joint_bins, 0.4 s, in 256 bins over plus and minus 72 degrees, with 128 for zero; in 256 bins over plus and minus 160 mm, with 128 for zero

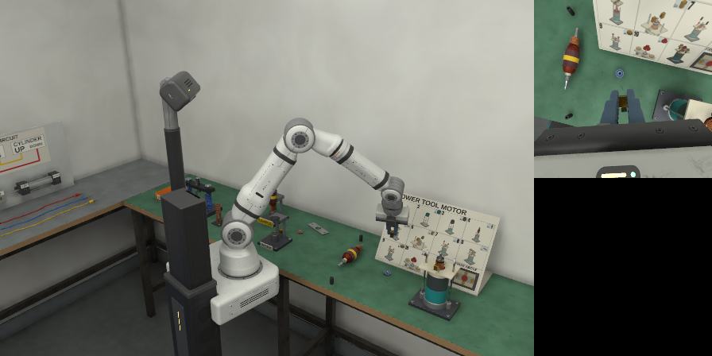R joints 41 27 101 30 47 91, 537 -310 1033, 35 18 -92, 47 -88 0, 12. Torso joints 528. Base. Camera -795 -1213 1899, 59 71 -38, 77 -64 -3

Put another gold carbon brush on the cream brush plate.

136 142 100 124 135 146 0 128 128 128 128
